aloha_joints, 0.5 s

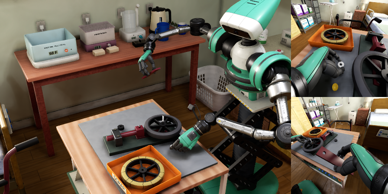R joints 46 91 -41 102 135 -53 -9, 468 -312 195, -19 62 -77, 95 30 1, 31, tips 15 23 124, 24 68 125, 6 69 125, -10 43 56, -22 42 51. L joints 26 56 -42 123 8 -59 115, 522 175 40, 40 -50 -77, -78 -63 0, 10, tips 16 -29 124, 16 -64 125, 7 -44 67, -9 -40 60, -21 -40 54. Torso joints 220. Base. Camera 1032 1345 1053, -26 -82 -50, -95 32 -2
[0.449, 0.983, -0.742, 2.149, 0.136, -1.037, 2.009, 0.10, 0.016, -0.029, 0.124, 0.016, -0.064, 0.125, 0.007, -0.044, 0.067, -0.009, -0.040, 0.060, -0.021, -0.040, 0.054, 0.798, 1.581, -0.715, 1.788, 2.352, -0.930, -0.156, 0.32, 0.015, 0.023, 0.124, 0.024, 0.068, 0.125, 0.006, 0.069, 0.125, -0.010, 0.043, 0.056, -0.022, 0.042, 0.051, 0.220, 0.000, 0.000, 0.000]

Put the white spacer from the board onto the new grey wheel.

[0.654, 0.969, -0.700, 2.281, 0.369, -1.260, 1.900, 0.00, 0.016, -0.032, 0.123, 0.016, -0.060, 0.124, 0.007, -0.045, 0.066, -0.010, -0.041, 0.059, -0.021, -0.041, 0.053, 0.799, 1.581, -0.714, 1.787, 2.352, -0.931, -0.155, 0.16, 0.018, 0.046, 0.118, 0.022, 0.055, 0.121, 0.006, 0.059, 0.121, -0.011, 0.042, 0.056, -0.021, 0.041, 0.052, 0.220, 0.000, 0.000, 0.000]
